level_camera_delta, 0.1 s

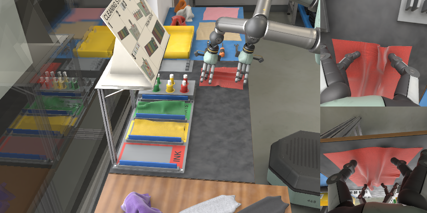R 374 1068 1770, -24 97 3, -15 0 -99, 83, tips 0 -51 145, 23 102 129, 0 50 146, -23 102 129. L 191 1079 1808, -24 97 3, 13 0 99, 68, tips 0 46 145, 23 -102 129, 0 -40 146, -23 -103 129. Base. Camera 1097, -4 58 81, 100 7 0

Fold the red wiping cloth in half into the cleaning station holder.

R500500500500500500501t500500500i500500500m500500500r500500500 L500502500500500500485t500489500i500500500m500505501r500500500 B500500500
